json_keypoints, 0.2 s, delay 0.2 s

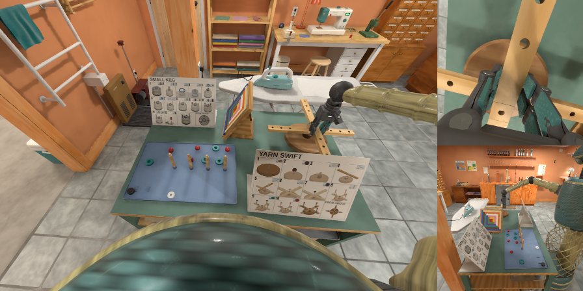R 787 -487 938, -1 0 -100, 3 100 0, 36. Base. Head 3 50. Camera 128 3 1565, 64 4 -77, 6 -100 0
{"arm": {"points": [787.6, -487.3, 1057.9, 785.8, -515.1, 937.9, 787.5, -459.5, 937.9]}, "base": [0.0, 0.0, 0.000], "head": [0.057, 0.875]}

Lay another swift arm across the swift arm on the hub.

{"arm": {"points": [786.4, -486.5, 1055.9, 785.8, -496.5, 935.9, 786.4, -476.5, 935.9]}}
